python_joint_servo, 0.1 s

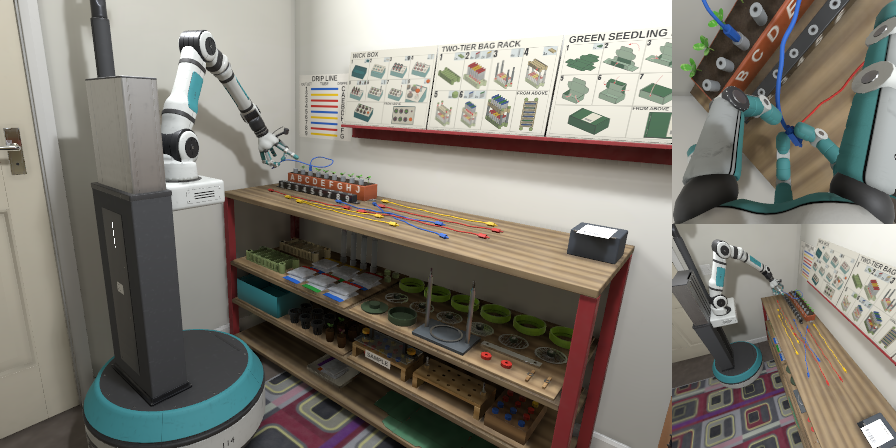R joints -24 19 109 -39 35 -112, 634 170 914, 48 -18 -86, -84 19 -51, 22, tips 0 -18 132, 113 -37 129, 13 15 133, -12 15 133, -113 -37 129. Torso joints 562. Base. Camera -622 -1312 1173, 71 65 -27, 68 -74 2
arm.servo_j([-0.424, 0.327, 1.910, -0.680, 0.604, -1.957])
arm.gripper.move(0.022)
arm.move_thumb(0.000, -0.018, 0.132)
arm.move_index(0.113, -0.037, 0.129)
arm.move_middle(0.013, 0.015, 0.133)
arm.move_ring(-0.012, 0.015, 0.133)
arm.move_little(-0.113, -0.037, 0.129)
torso.move(0.562)
base.move(0.000, 0.000, 0.000)

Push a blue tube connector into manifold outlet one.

arm.servo_j([-0.510, 0.397, 1.875, -1.094, 0.580, -1.546])
arm.gripper.move(0.008)
arm.move_middle(0.003, 0.011, 0.127)
arm.move_ring(-0.003, 0.015, 0.129)
